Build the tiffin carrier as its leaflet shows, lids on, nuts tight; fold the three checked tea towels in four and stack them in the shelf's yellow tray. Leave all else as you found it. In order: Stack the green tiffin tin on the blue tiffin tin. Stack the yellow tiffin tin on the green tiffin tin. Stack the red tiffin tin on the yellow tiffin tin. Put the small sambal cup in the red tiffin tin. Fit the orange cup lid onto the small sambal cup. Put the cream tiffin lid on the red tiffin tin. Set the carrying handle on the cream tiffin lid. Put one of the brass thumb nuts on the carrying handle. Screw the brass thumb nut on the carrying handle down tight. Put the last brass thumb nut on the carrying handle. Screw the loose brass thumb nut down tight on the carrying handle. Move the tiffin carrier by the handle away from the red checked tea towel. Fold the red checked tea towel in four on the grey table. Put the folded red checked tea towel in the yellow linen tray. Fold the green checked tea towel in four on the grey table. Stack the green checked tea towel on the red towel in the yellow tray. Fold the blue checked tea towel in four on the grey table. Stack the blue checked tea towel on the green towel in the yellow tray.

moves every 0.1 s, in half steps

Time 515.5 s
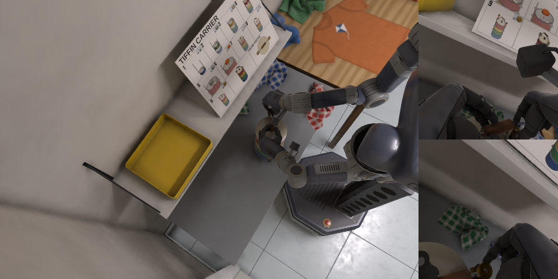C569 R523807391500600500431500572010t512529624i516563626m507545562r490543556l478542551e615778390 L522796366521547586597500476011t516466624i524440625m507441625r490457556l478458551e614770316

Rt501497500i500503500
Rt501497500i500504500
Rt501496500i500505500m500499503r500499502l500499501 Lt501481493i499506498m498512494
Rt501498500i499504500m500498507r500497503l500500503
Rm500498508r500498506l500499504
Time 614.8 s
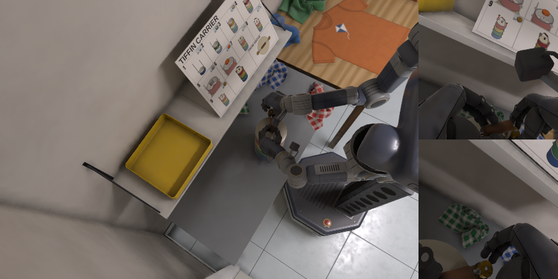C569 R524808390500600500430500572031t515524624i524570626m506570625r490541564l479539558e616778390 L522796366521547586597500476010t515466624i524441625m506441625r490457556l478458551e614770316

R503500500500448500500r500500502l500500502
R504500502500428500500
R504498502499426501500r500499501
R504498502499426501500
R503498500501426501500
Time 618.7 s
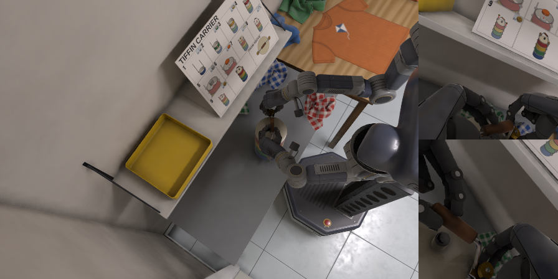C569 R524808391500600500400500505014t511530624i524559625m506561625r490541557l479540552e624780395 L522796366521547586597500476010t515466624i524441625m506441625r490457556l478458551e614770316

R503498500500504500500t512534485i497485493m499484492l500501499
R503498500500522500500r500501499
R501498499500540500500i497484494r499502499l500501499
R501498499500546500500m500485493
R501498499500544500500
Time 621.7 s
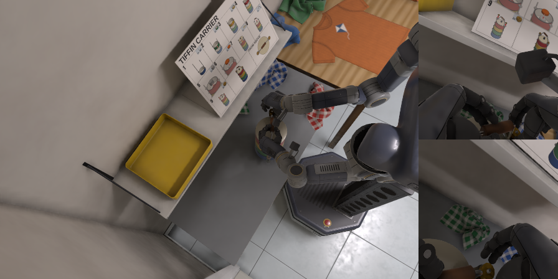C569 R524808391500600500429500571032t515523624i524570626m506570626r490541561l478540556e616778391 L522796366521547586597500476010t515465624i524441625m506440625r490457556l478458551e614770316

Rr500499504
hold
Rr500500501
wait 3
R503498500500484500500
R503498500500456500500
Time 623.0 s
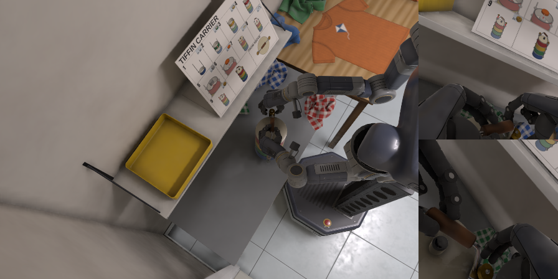C569 R524808391500600500401500512032t515523624i523569626m506570626r490540566l479539559e624780395 L522796366521547586597500476010t515465624i524440625m506440625r490457556l478458551e614770316

R501498499500432500500
R501498499500448500500
R503498500501474501500
hold
hold
R503500497
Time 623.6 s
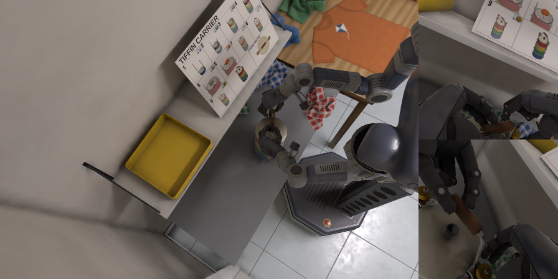C569 R524808391500600500403500475032t515523624i523569626m506570626r490540566l479539559e622780396 L522796366521547586597500476010t515465624i524440625m506440625r490457556l478458551e614770316

hold
hold
R503500497
R503502497
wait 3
R506496500t500503499i500497499m500498499
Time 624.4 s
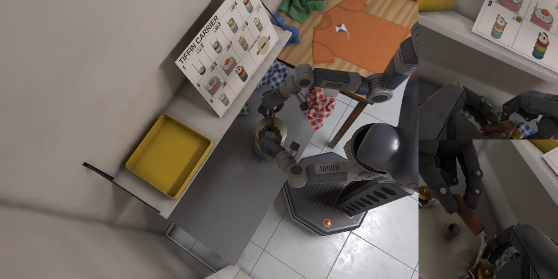C569 R524808391500600500403500475032t515523624i523569626m506570626r490540566l479539559e622780396 L522796366521547586597500476010t515465624i524440625m506440625r490457556l478458551e614770316

R507494502t501510498i500494499m500494498r500500499l500501499
Rt500505500i500494500m500495500r500500501l500501500
Rm500496501
Rt499495501i500496500m500497501r500500501l500500501
Ri500495500m500495500
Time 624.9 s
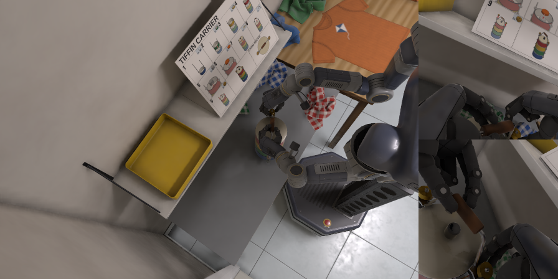C569 R525808391500600500403500476021t515526624i523562625m506564626r490540566l479539559e623780396 L522796366521547586597500476010t515465624i524440625m506440625r490457556l478458551e614770316

Ri500495500m500494500
Rt500499500i501500500m500494500
Rt501516496i499494497m500494496r500500498l500500499
Rt503532489i498487494m499488492r500500497l500500497
Rt504535486i497484493m499485491l501500497
Rt503526490i498488495m499488494r500500497
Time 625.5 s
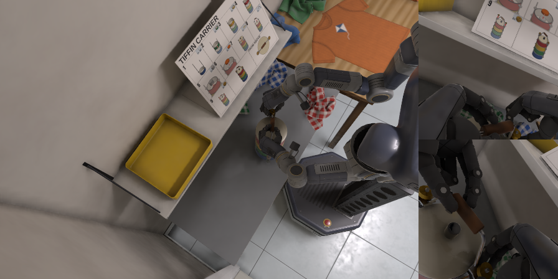C569 R525808391500600500403500476014t515530623i524558624m506559624r490540564l479539557e623780396 L522796366521547586597500476010t515465624i524440625m506440625r490457556l478458551e614770316

Rt503526490i497487495m499487494r500500497l501501498
R501498499500504500500l501500498
R501498499500520500500m500487494r500500497l500500498
R501498499500538500500l500500498
R501498499500546500500
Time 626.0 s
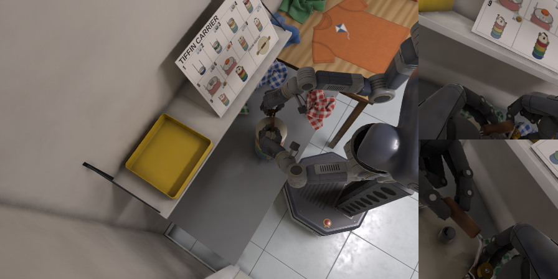C569 R525808391500600500400500494014t512530623i524558624m506560625r490540560l479540554e624780395 L522796366521547586597500476010t515465624i524440625m506440625r490457556l478458551e614770316

R501498499500546500500t506530488i497485494m500485493r500501497l500501498
R500498500500530500500t509533485i496484493m499483491l500501498
R501498501t512537483i496483493m498480490
Rr500501499l500501499
Ri497482492l500501499
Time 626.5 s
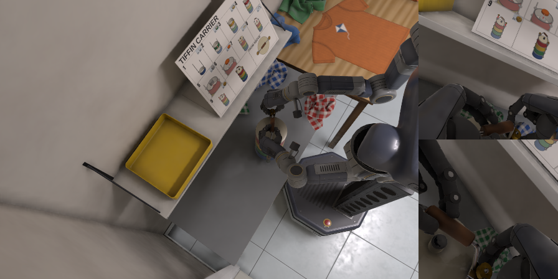C569 R524808391500600500401500512014t511530623i524558625m511560625r490541557l478541552e624780395 L522796366521547586597500476010t515465624i524441625m506440625r490457556l478458551e614770316

Rt512538482r499501499
R502498496500512500500
R502498496500532500500
R502498496500544500500t513538481m494481489r500501499
R502498496500548500500
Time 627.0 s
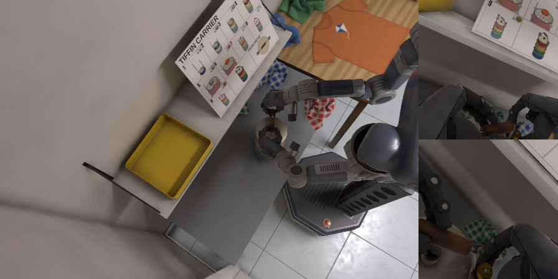C569 R525808391500600500407500536012t508531623i525556624m511560625r490542556l478542551e623780394 L522796366521547586597500476010t515465624i524441625m506440625r490457556l478458551e614770316

R503498497500536500500t517538481m494480489
R501498499500518500500
Rt521538481m494478488
hold
Rt521537482m496479488
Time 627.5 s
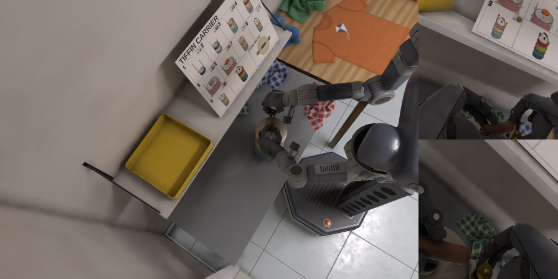C569 R525808391500600500412500547012t509530623i526556624m507559625r490543556l478542551e622780394 L522796366521547586597500476010t515465624i524441625m506440625r490457556l478458551e614770316

Rt510519494i497492497m499491496
Rt498501500i500499500m501501501
Rt498499499i500501500m501503500
Rt499498500i500502500m501504500
Rt500498499i500504499m501504499
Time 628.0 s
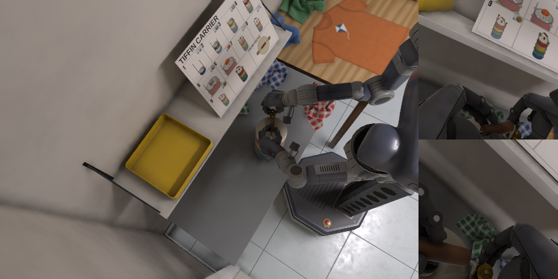C569 R524808391500600500412500547018t506527623i526558625m509563625r490543556l478542551e622780394 L522796366521547586597500476010t515465624i524441625m506440625r490457556l478458551e614770316

Rt503494500i500511500m500508500r500499502l500499502
Rt507492501i499512501m499508500r500499504l501498503
Rt508495501i499510501m498506500r500497505l501498506
Rt505499501i499505501m498503500r500499506l500499503
Ri499502500
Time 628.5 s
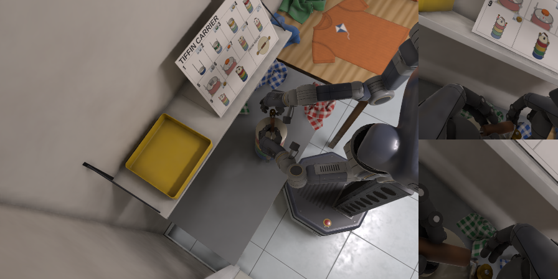C569 R524808391500600500412500547035t514521624i525571625m507571625r490540562l478540556e622780394 L522796366521547586597500476010t515465624i524441625m506440625r490457556l478458551e614770316

Rt501502500r500500504l500500502
Rt501501500r500500502
Rr500500502
Rl500500502
Rr500500501
hold
Rl501500501
hold
hold
R503498500
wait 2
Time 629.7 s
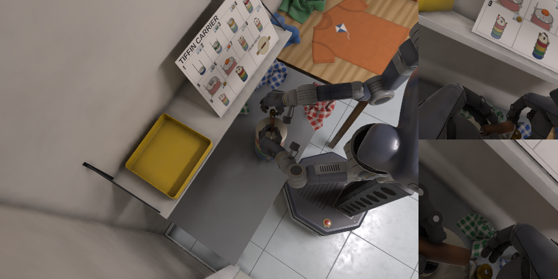C569 R524808391500600500412500547034t515522624i524571625m506572625r490540566l479540560e622780394 L522796366521547586597500476010t515465624i524441625m506440625r490457556l478458551e614770316

R503498500i500501500
R503490500500496500500
R503482500501490501500t500499500i500501500m500501500
R503478500501488501500
R503476500500488500500t500498500i500501500m500502500
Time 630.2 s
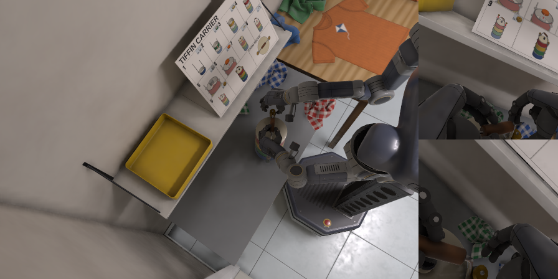C569 R525804391500600500409500541036t514521624i524572625m506572625r490540566l479540560e622780394 L522796366521547586597500476010t515465624i524441625m506440625r490457556l478458551e614770316

R504474502499488501500
R507474505500486503500t501497500i500503500m500502500
R516478515503480503500
R526484525501476504500t500497500i500504500m500503500
R534488534500472506500
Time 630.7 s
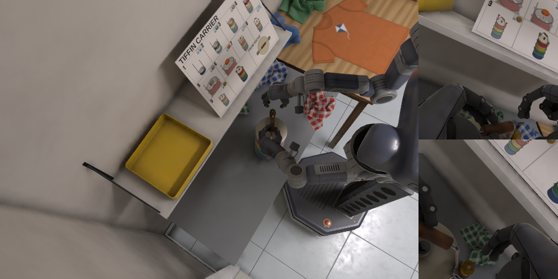C569 R528798395497600500403497523043t515518624i524576625m507576625r490540566l479540560e625780395 L522796366521547586597500476010t515465624i524441625m506440625r490457556l478458551e614770316

R539488540501470507500t500496500i500503500m500504500
R540488545501470507500
R542492543501468507500t500496500i500503500m500503500
R546500545500468508500m500502500
R551510548500470508500t500497500i500503500m500503500
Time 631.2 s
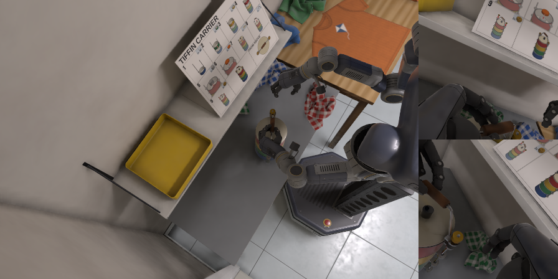C569 R539797407490599499401490494051t515514624i524580625m507580625r490540566l479540560e637781395 L522796366521547586597500476010t515465624i524441625m506440625r490457556l478458551e614770316

R555518550500470508500
R557522551498468507500t500497500i500503500m500503500
R557524551498468507500
R554524548500470508500i500502500m500502500
R549520542500474508500
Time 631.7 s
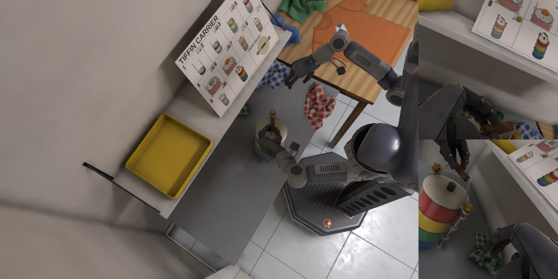C569 R554803421483598494407482467058t515511624i524583625m507583625r490540566l479540560e643780391 L522796366521547586597500476010t515465624i524441625m506440625r490457556l478458551e614770316

R542516535500478506500t500499500i500501500m500501500
R531512526500484503500
R520508517499488501500
R511502506
R504500502
